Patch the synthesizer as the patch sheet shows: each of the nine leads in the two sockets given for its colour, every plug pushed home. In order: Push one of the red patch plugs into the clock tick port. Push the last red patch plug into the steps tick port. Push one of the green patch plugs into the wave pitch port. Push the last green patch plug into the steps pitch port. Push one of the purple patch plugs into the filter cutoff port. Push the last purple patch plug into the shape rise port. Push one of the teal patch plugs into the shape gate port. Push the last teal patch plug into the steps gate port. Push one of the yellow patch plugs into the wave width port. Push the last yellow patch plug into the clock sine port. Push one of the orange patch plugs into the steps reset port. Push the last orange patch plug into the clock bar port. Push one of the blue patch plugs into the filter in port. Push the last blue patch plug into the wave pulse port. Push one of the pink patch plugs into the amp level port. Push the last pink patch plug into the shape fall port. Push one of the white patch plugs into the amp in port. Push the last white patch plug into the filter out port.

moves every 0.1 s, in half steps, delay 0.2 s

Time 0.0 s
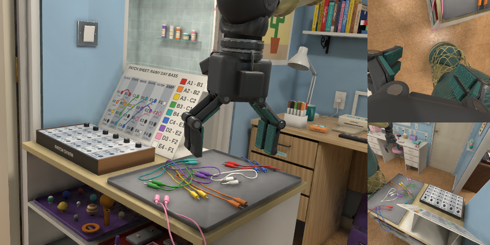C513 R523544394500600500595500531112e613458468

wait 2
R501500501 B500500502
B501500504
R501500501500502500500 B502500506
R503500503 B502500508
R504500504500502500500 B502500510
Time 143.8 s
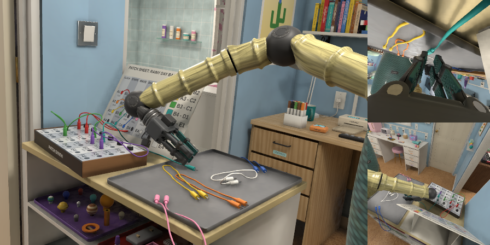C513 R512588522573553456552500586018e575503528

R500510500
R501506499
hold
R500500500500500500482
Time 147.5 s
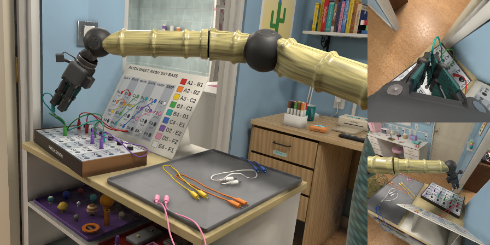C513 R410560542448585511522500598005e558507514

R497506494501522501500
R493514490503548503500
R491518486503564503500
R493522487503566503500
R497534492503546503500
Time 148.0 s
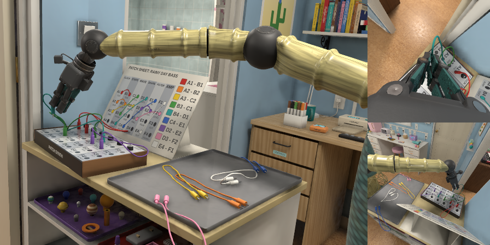C513 R409562541450584520537500593005e556504512

R499548496501524501500
R500554500
R500548500
R501528499
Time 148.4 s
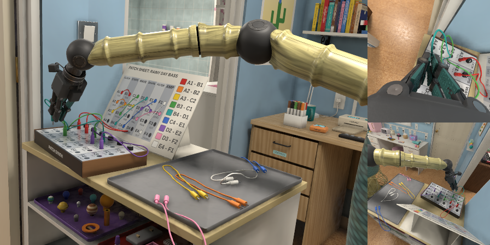C513 R408569539458583537566500575005e550503504

hold
hold
hold
hold
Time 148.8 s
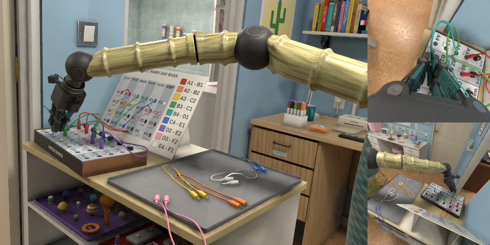C513 R408576539458583538567500574005e549506504

R501502501
R503506503499500501500
R503508503
R501510501497500500500
R500512497
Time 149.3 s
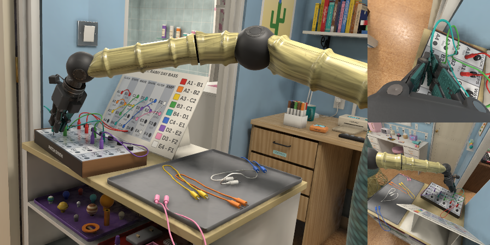C513 R409576540458583537567501574005e550506504

R499512499
R499516499
R499522499499500499500
R499526499
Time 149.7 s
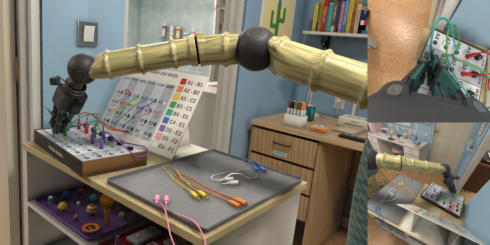C513 R409577540457582537567502574005e550507505

R499530499
R499536499
R499540499
R497506503500500500500
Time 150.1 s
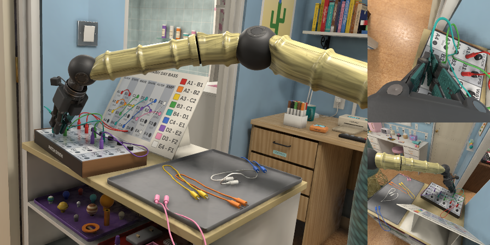C513 R409577540456581538567502574005e550506505

hold
hold
hold
hold
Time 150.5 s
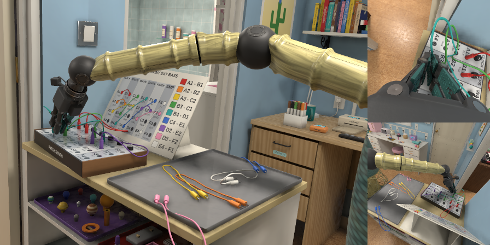C513 R409578540455581539567502574005e551505506

hold
R499500499
R499494499
R500488497
R500484497
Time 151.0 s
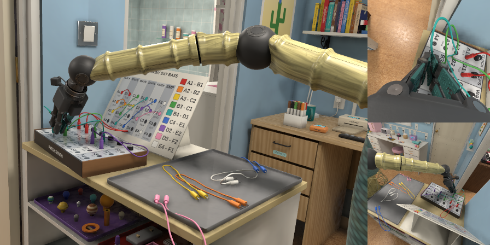C513 R409577540456581538567502574005e551506506

hold
hold
hold
R500502500
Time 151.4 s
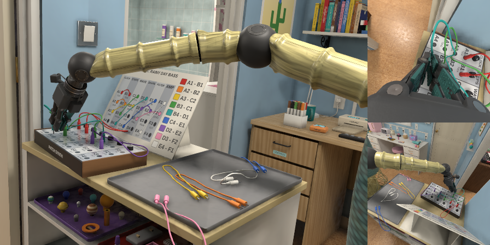C513 R408575540456581538567502574005e551505505

R501506499497500500500
R501510499
R501512499
R501510499
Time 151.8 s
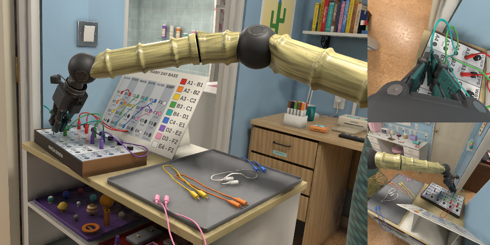C513 R409576540456581537567503574005e551505506

R500510500
R500512500
R500514500
R500518500
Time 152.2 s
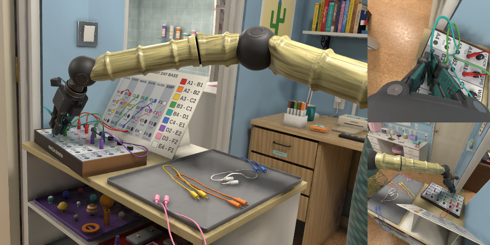C513 R409578540455581537567503574005e551506506

R500520500
R500518500
R500522500
R500526500
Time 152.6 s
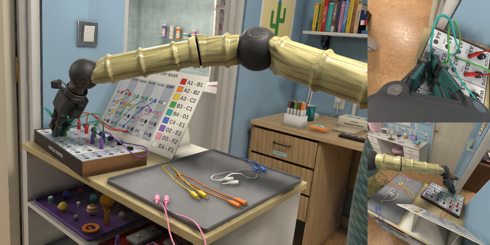C513 R409580540455581538567503574005e551507506

R499530501497500497500
R499528501
R500532500
R500536500
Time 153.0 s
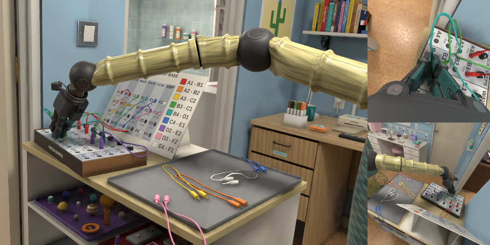C513 R409581540454580538567503574005e551507506

R499540501
R497504503500500500500
hold
R497504503
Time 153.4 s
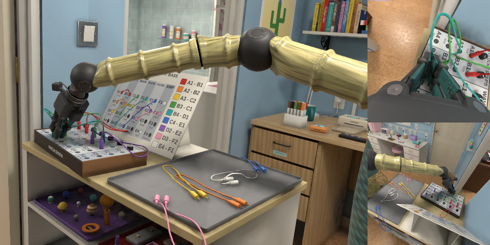C513 R409581540453579539567504574005e551507507

hold
hold
hold
R500500500500500500500
hold
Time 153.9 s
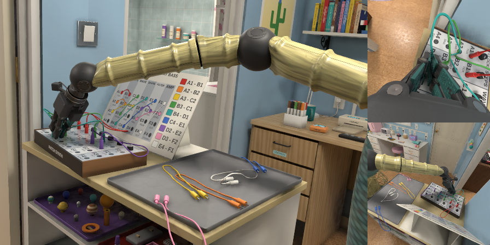C513 R409581540453579539567503574005e551507507

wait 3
R500500500500500500510
R500500500500500500506
hold
hold
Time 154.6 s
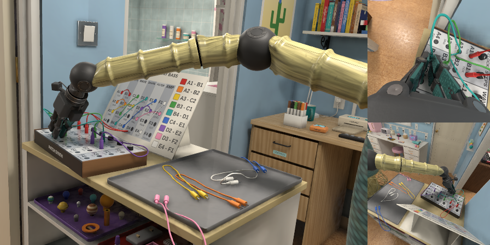C513 R409581540453579539567503574016e551506507

R506490494
R518472484499500499500
R531450474
R541430467
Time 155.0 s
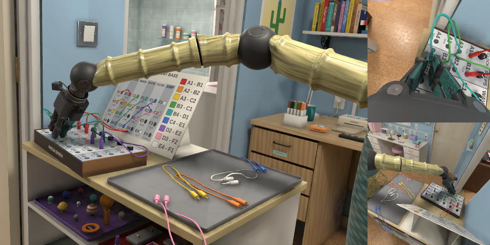C513 R409580539453579539567503574012e552506507

R545422463
R546420464
R545428468
R539440477
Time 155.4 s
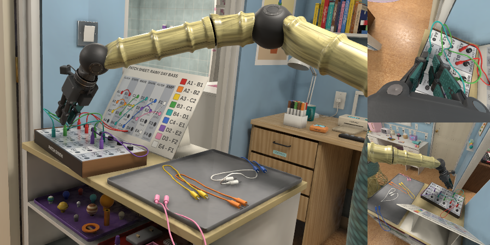C513 R418565532453579539567503574012e560491510

R528458486
R513480493
hold
hold
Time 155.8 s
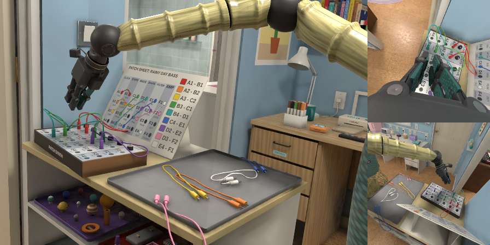C513 R426554528453579539567504574012e568480511

hold
hold
R497500500500500503500
R494500500499500504500
R492498500499502507500
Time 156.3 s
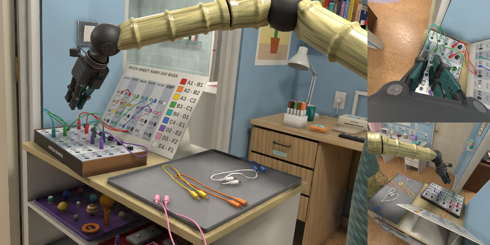C513 R425554528453580539567504574012e568479511

R489494500497502511500
R484494499496502516500
R482492499495502520500
R479492499493502521500
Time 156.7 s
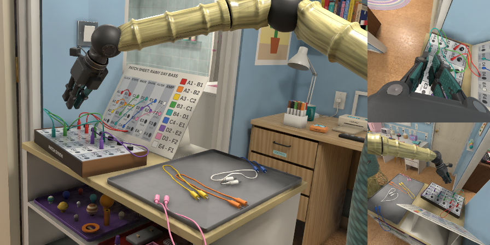C513 R423553528448577538568509573012e569480512

R477488495490502524500
R474488492488500527500
R474486489486500528500
R474484483483498531500
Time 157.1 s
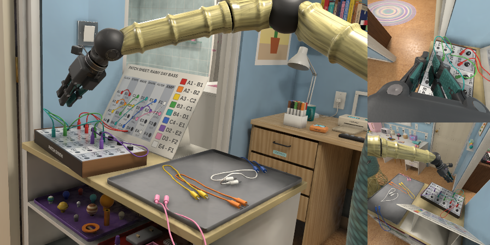C513 R418551527437570534566525571012e570480513

R474480478481496531500
R477480475478494531500e516514521
R480480469475492531500e516512518
R483480461469488531500e517514520
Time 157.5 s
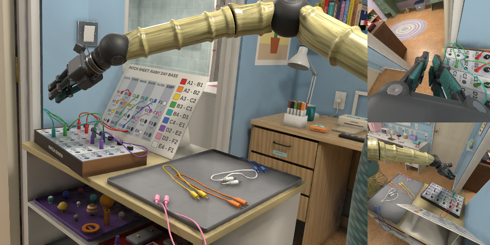C513 R413548523422558525557548567012e573483517

R488478455466484529500e517516522
R495478451465482527500e519516524
R502480443464480523500e519518524
R512484436461476517500e522520524
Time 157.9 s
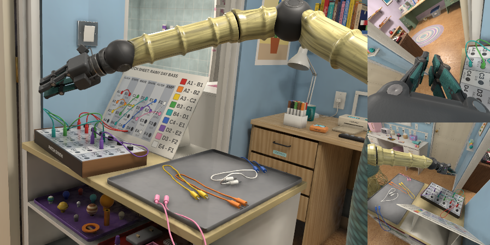C513 R410544514410543506539573557012e576485521

R520486430458472515500e522520524
R529490430458468509500e520520522
R539494429458466503500
R553500423458462498500e521518521
